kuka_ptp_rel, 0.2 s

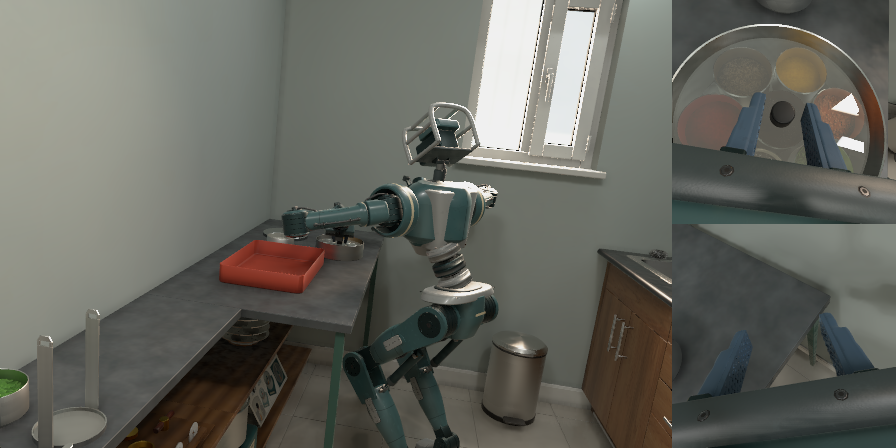R joints 93 79 -87 129 -131 70 65, 493 -336 156, 76 -12 -64, -15 -99 2, 64. L joints 69 61 -83 138 -136 47 41, 403 82 64, 52 -58 -63, -74 -67 1, 35. Torso joints 244. Base. Camera -1054 1579 545, 69 -70 -20, -69 -72 10

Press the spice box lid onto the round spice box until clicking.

; hold
